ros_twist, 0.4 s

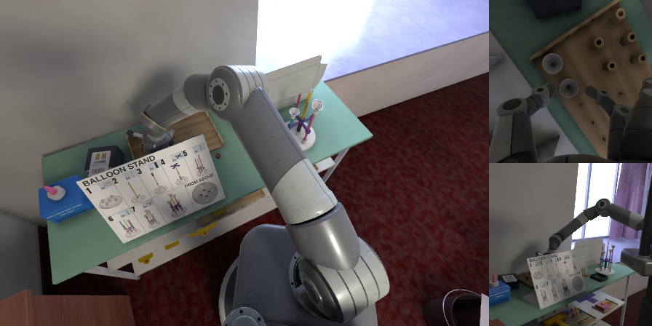R 475 596 75, 5 30 -95, 100 -4 4, 54, tips 0 -40 176, 30 125 157, 0 38 178, -30 125 157. Camera 6 165 938, 48 6 -87, 12 -99 0

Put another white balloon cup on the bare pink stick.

twist: {linear: {x: -0.001, y: 0.001, z: -0.049}, angular: {x: 0.00, y: 0.00, z: 0.00}}
gripper: {position: 0.055}
thumb: {thumb_x: 0.000, thumb_y: 0.000, thumb_z: 0.000}
index: {index_x: 0.000, index_y: 0.000, index_z: 0.000}
middle: {middle_x: 0.000, middle_y: 0.000, middle_z: 0.000}
ring: {ring_x: 0.000, ring_y: 0.000, ring_z: 0.000}
